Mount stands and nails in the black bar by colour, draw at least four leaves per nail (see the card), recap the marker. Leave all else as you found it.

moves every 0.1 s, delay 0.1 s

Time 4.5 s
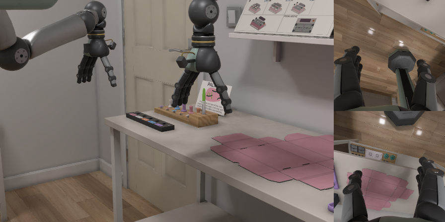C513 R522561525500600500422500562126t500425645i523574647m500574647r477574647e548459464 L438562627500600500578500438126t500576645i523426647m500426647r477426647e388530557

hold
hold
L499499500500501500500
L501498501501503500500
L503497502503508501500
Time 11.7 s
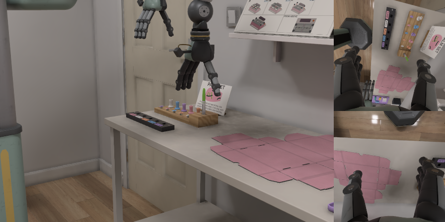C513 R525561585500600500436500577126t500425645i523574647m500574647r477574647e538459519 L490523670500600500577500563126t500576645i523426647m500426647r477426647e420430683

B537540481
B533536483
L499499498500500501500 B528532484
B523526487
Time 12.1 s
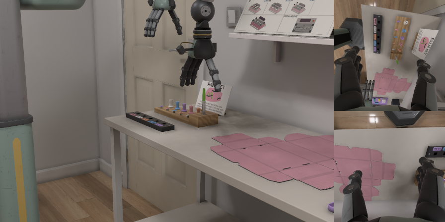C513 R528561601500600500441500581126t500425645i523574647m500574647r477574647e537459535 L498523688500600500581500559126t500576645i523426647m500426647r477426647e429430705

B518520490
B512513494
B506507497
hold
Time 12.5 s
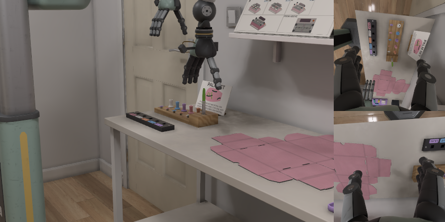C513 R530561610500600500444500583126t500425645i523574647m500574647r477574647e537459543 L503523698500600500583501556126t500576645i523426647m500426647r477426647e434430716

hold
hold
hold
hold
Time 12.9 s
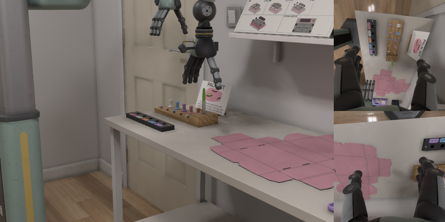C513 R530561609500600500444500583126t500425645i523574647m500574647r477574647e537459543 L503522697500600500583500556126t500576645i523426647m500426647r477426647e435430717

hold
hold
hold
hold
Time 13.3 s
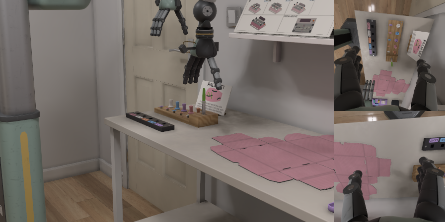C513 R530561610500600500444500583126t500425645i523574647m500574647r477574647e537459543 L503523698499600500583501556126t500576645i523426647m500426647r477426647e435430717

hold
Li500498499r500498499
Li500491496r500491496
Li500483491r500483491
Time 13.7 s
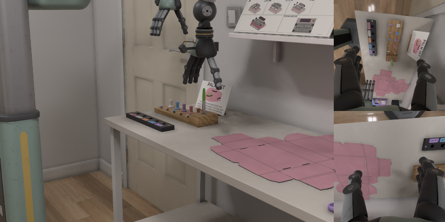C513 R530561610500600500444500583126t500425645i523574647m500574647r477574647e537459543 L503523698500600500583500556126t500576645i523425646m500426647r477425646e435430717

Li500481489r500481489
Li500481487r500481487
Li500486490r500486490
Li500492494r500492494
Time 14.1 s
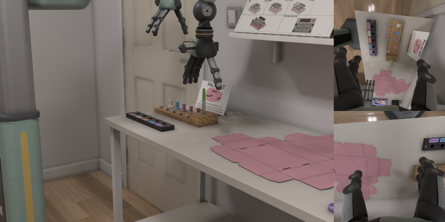C513 R530561610500600500444500583126t500425645i523574647m500574647r477574647e537459543 L503523698500600500583500556126t500576645i523403634m500426647r477403634e435430717

hold
hold
L500499499t500496500m500504500
L502499499500501499500t500493500m500507500e505496495
Lt500490500m500509500
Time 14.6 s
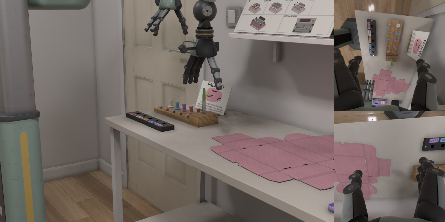C513 R530561610500600500444500583126t500425645i523574647m500574647r477574647e537459543 L504523698500600500583500556126t500573645i523398630m500429647r477398630e435430716

Lt500490500m500510500
Lt500491500m500510500
Lt500492500m500511500
Lt500494500m500511500
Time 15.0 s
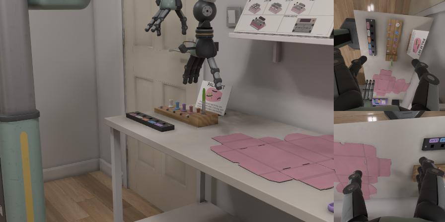C513 R530561610500600500444500583126t500425645i523574647m500574647r477574647e537459543 L504523697500600500583500555103t500562646i523398630m500441647r477398630e435428716

Lt500494500m500511500
Lt500494499m500511500
L499501500t500493499m500511500
Re500503501 L499504500t500492499m500511500e503506498
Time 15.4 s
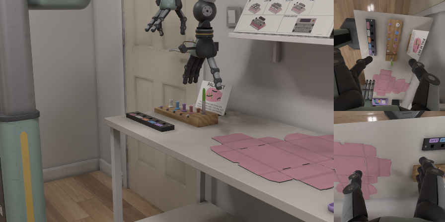C513 R530561610500600500444500583126t500425645i523574647m500574647r477574647e537459543 L504523697500600500583500555083t500555645i523398630m500454647r477398630e435428716

L498506500t500491500m500512500e503508498
R499498500e500505500 L498507499t500491500m500512500e503510498
Re500505500 L499508499t500491500m500512500e503511498
Re500506500 L498511500t500491500m500512500e503514498
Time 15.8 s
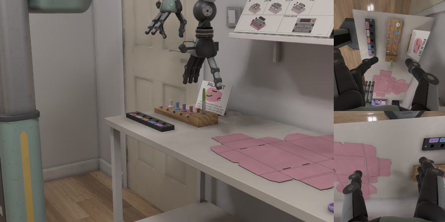C513 R530561610500600500444500583126t500425645i523574647m500574647r477574647e537460543 L504526697500600500583500555060t500546645i523398630m500468647r477398630e435431716

Re500507500 L498513500t500491500m500506500e502515499
Re500508500 L498515500t500490500m500505500e503516499
Re500508500 L499516500t500489500e503518498
Re500509499 L499517500t500488500e503520498
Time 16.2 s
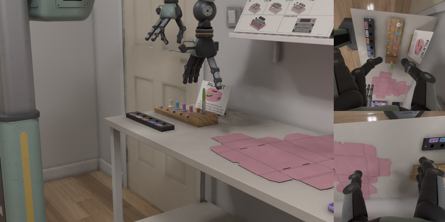C513 R530561610500600500444500583126t500425645i523574647m500574647r477574647e537463542 L504532698500600500583500555041t500536645i523398630m500477647r477398630e435437716

Re500510499 L498518499t500494500m500502500e502521498
Re500510500 L498518499t500491497i500502501m500516494r500502501e502521498
Re500511500 L498520500t500498500i500500499m500501500r500500499e503523499
R498498500e500510500 L499521500t500496500i500499499m500497501r500499499e503522499
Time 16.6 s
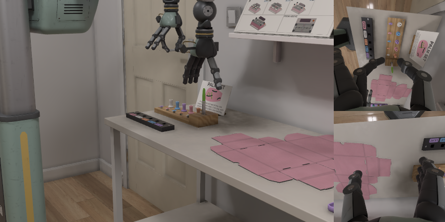C513 R530561610500600500444500583126t500425645i523574647m500574647r477574647e536467541 L504541697500600500584500555023t500526644i523399631m500486645r477399631e435446716

Re499511500 L499522500t500494499i500499500m500504499r500499500e503522499
Re499511500 L499522500t500497501i500499499m500496501r500499499e503523499
Re499511500 L498521500e503523499
Re499510501 L498522500t500501501e503523499
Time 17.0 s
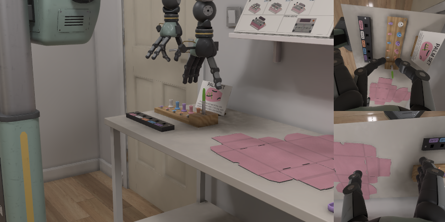C513 R530561610500600500444500583126t500425645i523574647m500574647r477574647e536472540 L504551698500600500583500555022t500522645i523398630m500483646r477398630e436455716

R499499499e499507501 L498520500e503521498
Re498504501 L499518500m500499500e503520498
Re498503501 L499518499e503521498
Re497503502 L499519499e503522499
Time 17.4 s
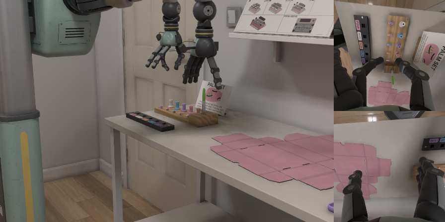C513 R530561610500600500444500583126t500425645i523574647m500574647r477574647e535475539 L504560698500600500583500555027t500523645i523398629m500479647r477398629e436464716

Re497503502 L498517500e502520499
Re497503502 L498516500e502519498
Re496504501 L498516500e502519498
R499500500e496506501 L499515500e502519498
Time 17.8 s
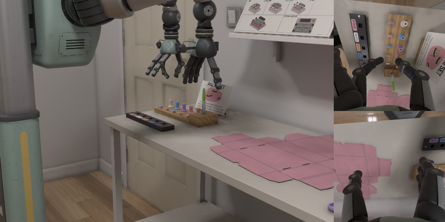C513 R530561610500600500444500583126t500425645i523574647m500574647r477574647e534476538 L504568697500600500583500555027t500523645i523398629m500479647r477398629e436472716

Re497505502 L499513500e502516498
Re497503502 L499510500e502513498
L499509499e503511498
R498500499 L498508499e503511499
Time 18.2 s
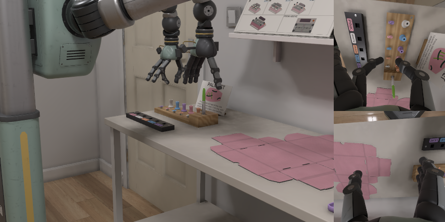C513 R530561610500600500444500583126t500425645i523574647m500574647r477574647e532478538 L504573698500600500583500555027t500523645i523398629m500479647r477398629e435479716

L499506500
Re499500503 L499504500e502505499
hold
hold
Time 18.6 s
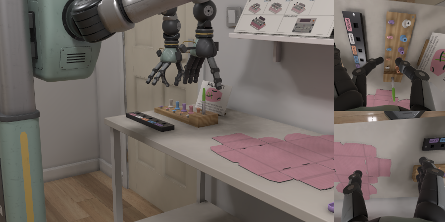C513 R530561610500600500444500583126t500425645i523574647m500574647r477574647e531478538 L504576698500600500583500555027t500523645i523398629m500479647r477398629e435481716

hold
hold
L506506497e511502492
L515512495e519505486
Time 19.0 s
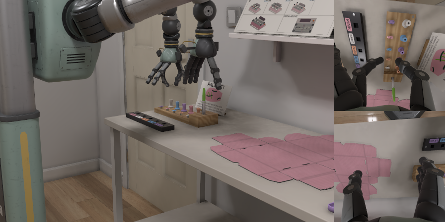C513 R530561610500600500444500583126t500425645i523574647m500574647r477574647e531478538 L505576697500600500583500555027t500523645i523398629m500479647r477398629e435481716

L525518492
L532523490
L534526489500501500500
L531524490
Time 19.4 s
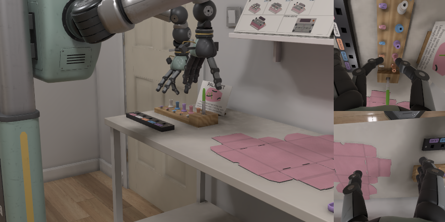C513 R530561610500600500444500583126t500425645i523574647m500574647r477574647e531478538 L516585694500600500584500555027t500523645i523398629m500479647r477398629e446486708

L520521493
L507517497
L501510500
hold
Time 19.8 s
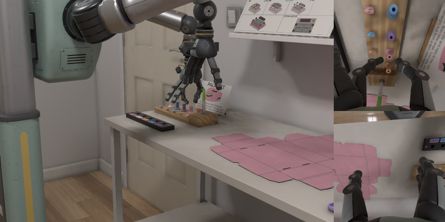C513 R530561609500600500444500583126t500425645i523574647m500574647r477574647e531478538 L524594691500600500584501554027t500523645i523398629m500479647r477398629e454494699

hold
L498499499
L498500499499500500500
L498506500
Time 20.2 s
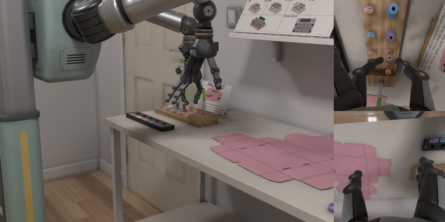C513 R530561610500600500444500583126t500425645i523574647m500574647r477574647e531478538 L524594691500600500584500554027t500523645i523398629m500479647r477398629e455494699

L498512500
L499515500
L499514500t500498500m500502500
L498511500t500494500m500505500
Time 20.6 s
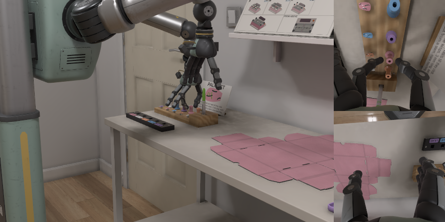C513 R530561610500600500444500583126t500425645i523574647m500574647r477574647e531478538 L524599691500600499584501554027t500523645i523398629m500479647r477398629e455497699

L498506501m500505500
L498503500t500494500m500505500
L499501500t500494500m500505500
L499501500t500494500m500505500
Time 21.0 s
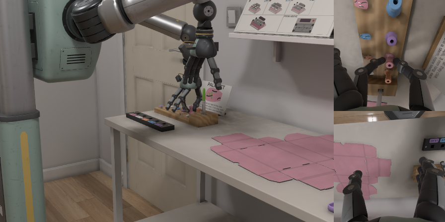C513 R530561609500600500444500583126t500425645i523574647m500574647r477574647e531478538 L524602691500600499584501554017t500518645i523398629m500484647r477398629e456499699

Lt500494500m500505500
Lt500496498i500500501m500506497r500500501
Lt500491495i500502502m500516493r500502502
Lt500485492i500506505m500524487r500506505
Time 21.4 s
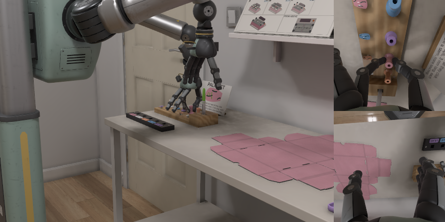C513 R530561609500600500444500583126t500425645i523574647m500574647r477574647e531478538 L524602691500600499584501554011t500514645i523397629m500486647r477397629e456500699

Lt500484492i500506505m500525487r500506505
L498498500t500484493i500506505r500506505
L498493500i500506505r500506505
L498486500t500489496i500507505m500517493r500507505
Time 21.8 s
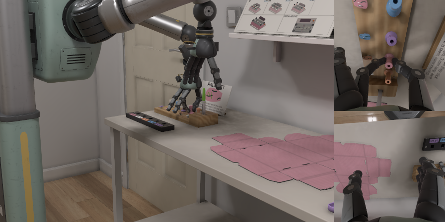C513 R530561609499600500444500583126t500425645i523574647m500574647r477574647e531478538 L524602691500600499584501554008t500513644i523404634m500487646r477404634e456500699

L498479500t500493498i500507504m500511496r500507504
L496474500i500507504r500507504
L486475500t500491496i500507504m500514494r500507504
L473480501t500489495i500507504m500517492r500507504
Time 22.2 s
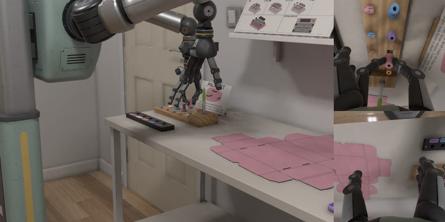C513 R530561609499600500444500583126t500425645i523574647m500574647r477574647e531478538 L523593691500600499584501554010t500514645i523412640m500487646r477412640e454495700

L459488503t500488494i500507504m500519491r500507504
L449495502t500486494i500507503m500522490r500507503e466490532
L445499502t500485493m500524488e464492530
L445500502m500525487
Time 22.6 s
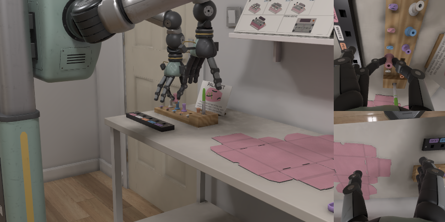C513 R530561610499600500444500583126t500425645i523574647m500574647r477574647e531478538 L505589692500600499584500554009t500513644i523421644m500487646r477421644e442489713

L445500501
L446499501t500486494m500523489
L447500502t500488495m500520491
L449502502t500489495m500518492
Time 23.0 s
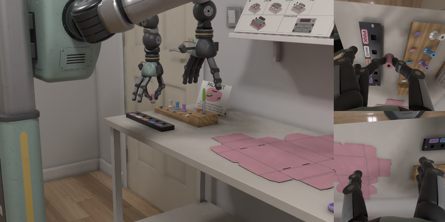C513 R530561610499600500444500583126t500425645i523574647m500574647r477574647e531478538 L482589693501600499584500554008t500513644i523423645m500487646r477423645e424487725

L464511501t500494498i500501501m500512496r500501501e478505510
L481521500
L493522500i500500501m500512495r500500501
L498517500t500493497
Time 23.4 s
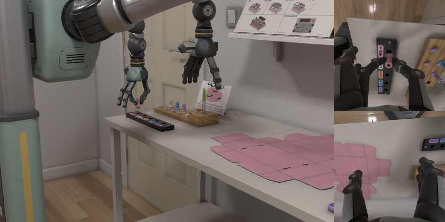C513 R530561610500600500444500583126t500425645i523574647m500574647r477574647e531478538 L469595694500600499584500554010t500514645i523423646m500487647r477423646e413490730

L499508499
L499502499
Li500499499r500499499
hold
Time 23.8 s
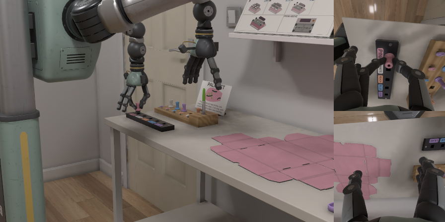C513 R530561610500600500444500583126t500425645i523574647m500574647r477574647e531478538 L468599694500600499584501554010t500514645i523422646m500487647r477422646e414493730

hold
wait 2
L500499500
hold
L500499499
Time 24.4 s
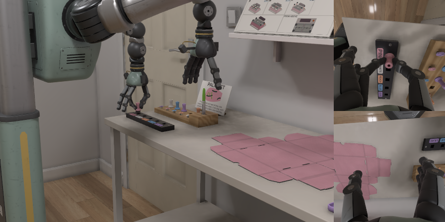C513 R530561610500600500444500583126t500425645i523574647m500574647r477574647e531478538 L469599694500600499584501554010t500514645i523421645m500487647r477421645e414493730

hold
hold
L500499499499500502500
L500500498498500503500
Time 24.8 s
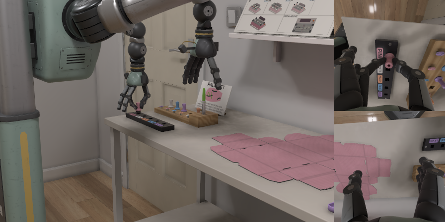C513 R530561610500600500444500583126t500425645i523574647m500574647r477574647e531478538 L469599694500600499584501554010t500514645i523421645m500487647r477421645e414493730

L500502498499500502500
L500503500
L499504500
L499504499
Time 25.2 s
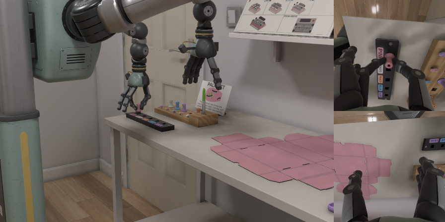C513 R530561610500600500444500583126t500425645i523574647m500574647r477574647e531478538 L469600693497600497584504554010t500514645i523421645m500487647r477421645e416493730

hold
hold
L499499500
hold
